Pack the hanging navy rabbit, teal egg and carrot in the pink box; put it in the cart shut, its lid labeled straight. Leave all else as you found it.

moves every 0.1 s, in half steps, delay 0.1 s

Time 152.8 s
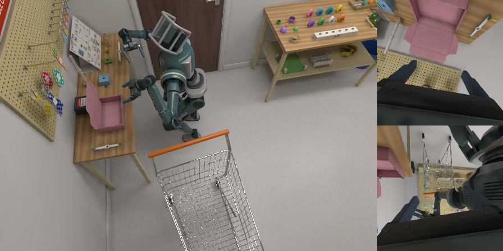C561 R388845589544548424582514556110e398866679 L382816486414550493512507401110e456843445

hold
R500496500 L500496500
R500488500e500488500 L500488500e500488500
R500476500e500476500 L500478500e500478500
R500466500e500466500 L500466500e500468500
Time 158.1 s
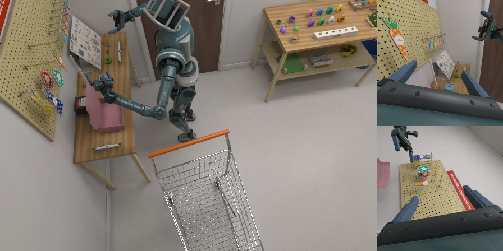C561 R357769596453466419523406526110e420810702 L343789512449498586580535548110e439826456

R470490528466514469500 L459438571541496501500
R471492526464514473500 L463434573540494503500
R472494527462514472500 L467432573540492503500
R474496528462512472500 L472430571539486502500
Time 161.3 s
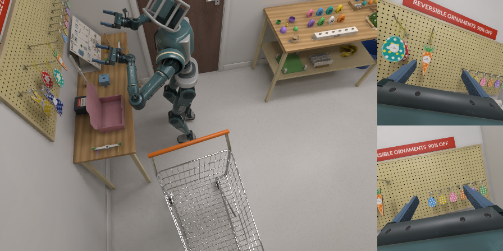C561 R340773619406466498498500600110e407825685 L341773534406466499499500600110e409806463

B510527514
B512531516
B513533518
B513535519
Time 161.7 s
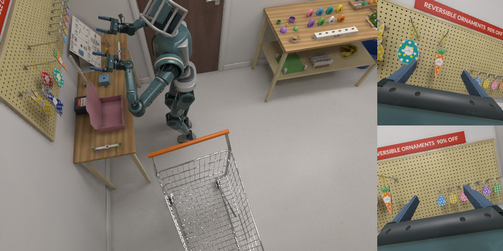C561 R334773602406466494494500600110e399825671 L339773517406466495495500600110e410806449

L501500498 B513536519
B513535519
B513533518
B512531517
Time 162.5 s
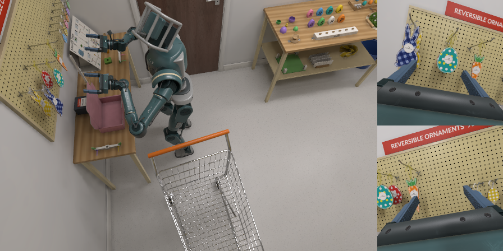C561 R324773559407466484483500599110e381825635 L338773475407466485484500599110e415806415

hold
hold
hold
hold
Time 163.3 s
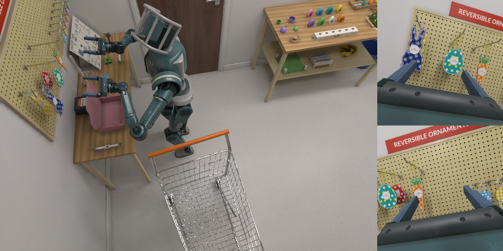C561 R321772552408466483482500598107e377826628 L336773469407466484483500599110e418806411

R448482411500502500494e454486409 L450506416
R450480416500502500500 L452504421
R449480418500500500494 L452504426e525488487
R444486429 L449504437
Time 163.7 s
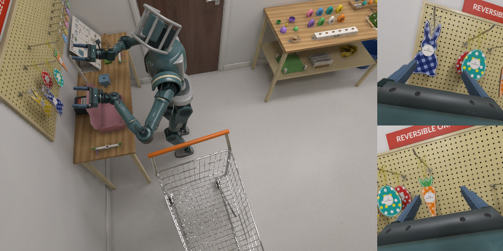C561 R309768534407466485484500599098e367823607 L325774451407466484483499599110e427804406

R441490447502500501494 L444502455
R436496467 L439502475498500499500
R436500482501500498494e490480478 L440502486
R459502494 L463502494
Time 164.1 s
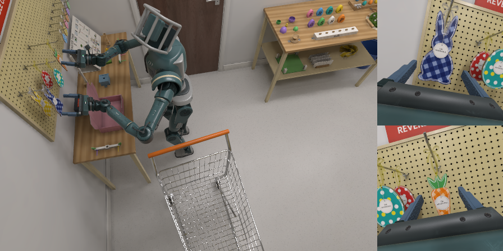C561 R297765521407465485484500599085e363819594 L313774440407466484483500599110e425804407

R485500500500498500496
L502498501
R502500501500500500494 L502498501500500500494
hold
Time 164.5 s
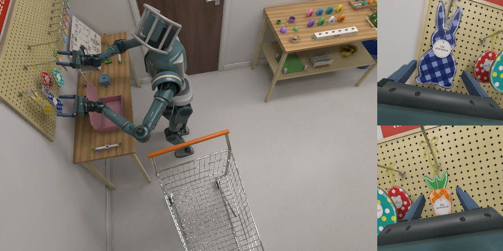C561 R292765520407466484483500599075e362817593 L309774439407466484483500599110e422804408

R500502500500500500494 L500500500500500500494
hold
R499500502500500500494 L500500500500500500494
hold
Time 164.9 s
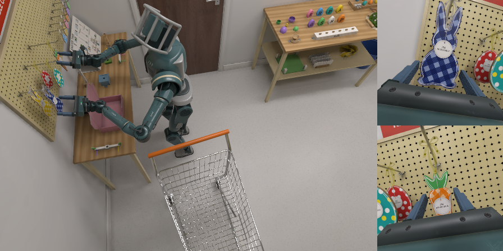C561 R292765520407466484483500599063e362818593 L309774439407466484483500599098e422804408

R500500500500500500494 L500502500500500500494
hold
R500500500500500500494 L500500500500500500494
R500500500
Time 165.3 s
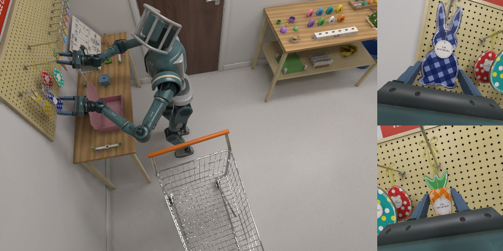C561 R292765520407466484483500599051e362818593 L309774439407466484483500599088e422804408

L500500500500500500494
hold
R500500500500500500494
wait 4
R499500502
hold
hold
hold
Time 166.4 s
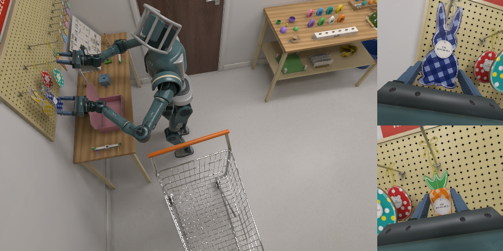C561 R291765520407466484483500599049e362818594 L309774439407466484483500599087e422804408

R511488505 L510488502
R525476507498502499500 L526476505
R550468510 L552468511499502502500e532478482
R576470512 L576470512e547476478
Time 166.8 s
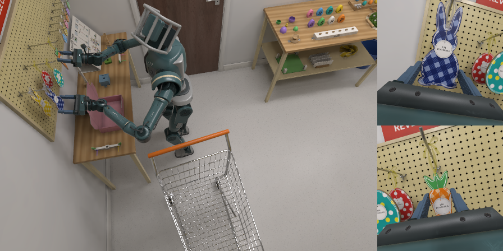C561 R295762521407466485484500599049e362817594 L312771440407466484483500599087e423803407

R596478517e502502514 L596478515e563480473
R605490519e502506514 L606488517e573480478
R600510526505496494500 L598508527496506494500
R584534534514490484500 L579526538490514484500
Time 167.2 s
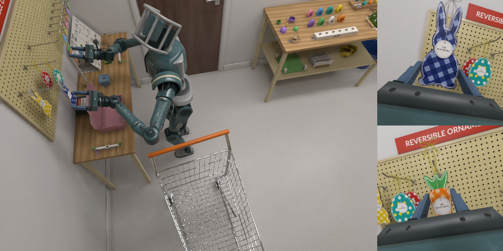C561 R316759525407467484483500599049e363817597 L333768444407466486485501599087e436799402

R556564547523482473500 L550548554481522474500
R534588555531474466500e533510616 L528568565474530466500
R526598560534470463500e545496633 L517576569472534461500
R526600560535470461500e558484634 L517578569472534461500
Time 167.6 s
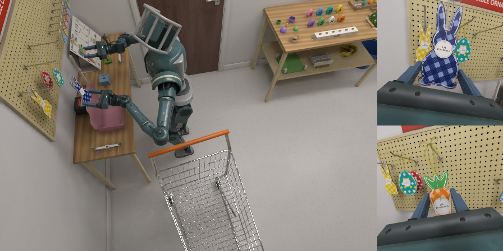C561 R328774535407491465467486593049e367821612 L343780456401486507504517598087e449795400

R527598556537470462500e568472627 L520578568472534461500
R524598555537470462500e574460617 L521582565472534461500
R517594554535472461500 L518584561472536459500
R512590551535472461500 L516588558471536458500
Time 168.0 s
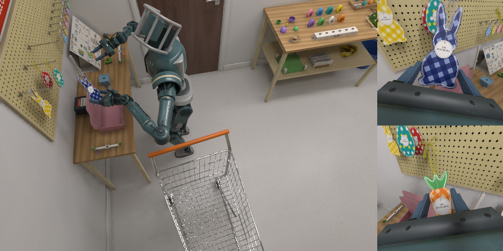C561 R333795548419527448442475578049e381815640 L347797470407518531535531588087e451793399

R507586547536470459500 L511592553470536460500
R502582545536470459500 L506596545472534461500
R498576543535472461500 L501600538472534461500
R495574540535470461500 L497604531470534460500
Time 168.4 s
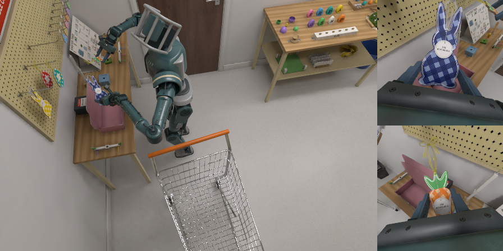C561 R334813558444562445421477556049e392807652 L349817481427551545565533569087e441792401

R493574539535470461500 L489610524470536460500
R492572538537470462500 L484612517472536459500e409504536
R491568540537470462500 L479614512472534459500
R492562538534472465500 L478612510471534463500
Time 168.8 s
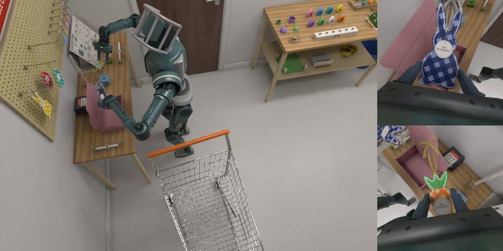C561 R332828567477587456406491532049e387807649 L345840485459579546588521542087e423793406

R496538524521484479500 L479614508471534463500
R499512508510494493500 L480604506474530464500
L489564504484520477500
hold
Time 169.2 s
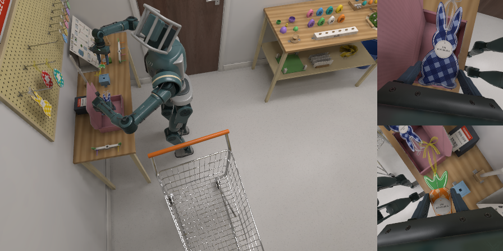C561 R331835571493594467402500521049e381808643 L341863487493593535598500518087e403798420

hold
L499498497
L498508499
L500550500e498516505
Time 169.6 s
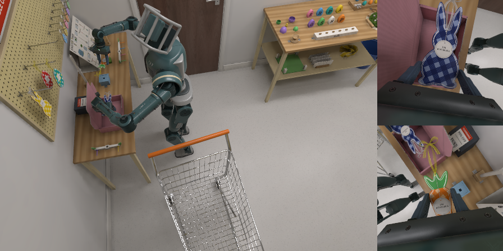C561 R332834571493594467402500521049e381808643 L341864487494594534599500516087e401799422

L502598501500498500500e493538515
L502620501e493554521
L500618500e496558523
L501600503e496552524
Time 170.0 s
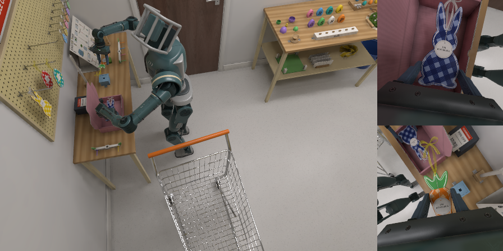C561 R331834571493594467402500521049e381808643 L340885487494594534599500517087e399807425

L502580501e497542521
L500554500e500528515
L500530500
L500514500
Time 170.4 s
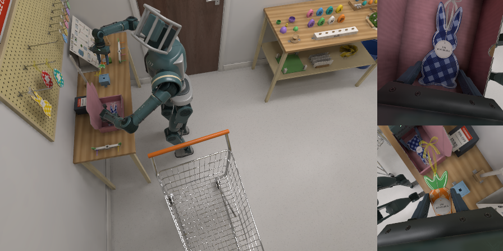C561 R332834571493594467402500521049e381808643 L340900487493594534598501517087e399816430

L503514499501500498512
hold
hold
hold
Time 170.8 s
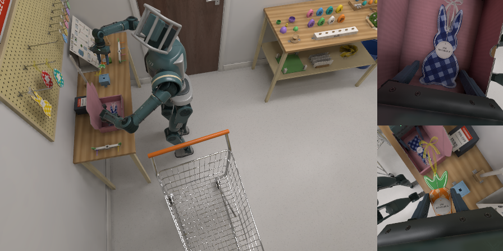C561 R332834571493594467402500521049e381808643 L340900487493594534598501518099e399816430

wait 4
L505462498
L505410498498500499500
L498374499501498503500e508430464
R501502492 L502374496503496503500
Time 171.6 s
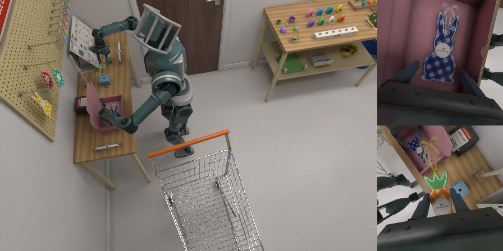C561 R331835571493594467402500521049e381808643 L340891487493594534598501518099e399812427

R503520451 L506380492507492510500
R504536403 L509386489511484518511
R509544379 L514390484519478526500
R510544377 L517390481525472533500e588468437
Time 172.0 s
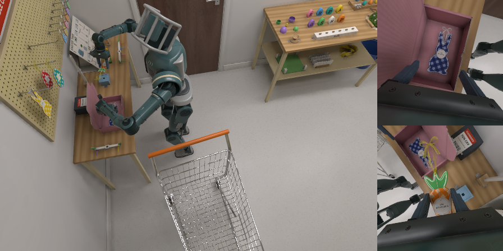C561 R332838561493594467402500521049e377811637 L342865486483591537597508525101e406800417

R509544379 L520392480527468537500e596472443
R507544378 L521392479527468537500e602480450
R508544381 L519392478529468537500e601488460
R509546383 L516392479528466539500
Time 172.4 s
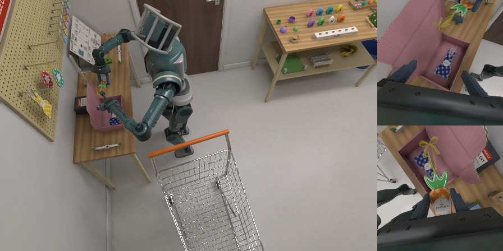C561 R334848534493594467402501521049e368817618 L346841481452574546584525548110e426794405

R508556394 L508396486528466539500
R506568408 L500398491528466539500
R505586430 L488402497528466539500
R504602447 L479404502528466539500
